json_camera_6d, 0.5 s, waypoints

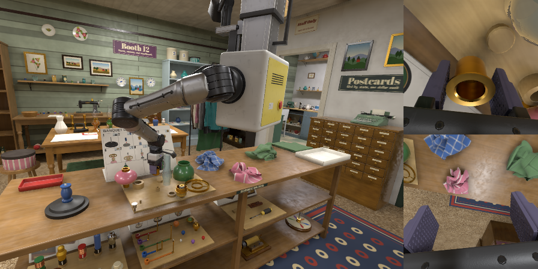R 190 -370 1353, -5 97 23, 58 -15 80, 94. L -258 197 1124, -6 97 23, -25 21 -95, 51. Base. Camera 524, 6 -97 -23
{"right": {"position": [0.190, -0.370, 1.353], "rotation": [-0.810, -0.177, 0.559, 0.584, -0.154, 0.797], "gripper": 0.094}, "left": {"position": [-0.258, 0.197, 1.124], "rotation": [0.966, 0.114, -0.231, -0.250, 0.206, -0.946], "gripper": 0.051}, "base": [0.000, 0.000, 0.000]}

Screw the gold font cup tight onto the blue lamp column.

{"right": {"position": [0.190, -0.370, 1.353], "rotation": [-0.810, -0.177, 0.559, 0.584, -0.154, 0.797], "gripper": 0.094}, "left": {"position": [-0.288, 0.109, 1.068], "rotation": [0.994, 0.076, -0.077, -0.093, 0.223, -0.970], "gripper": 0.041}, "base": [0.000, 0.000, 0.000]}
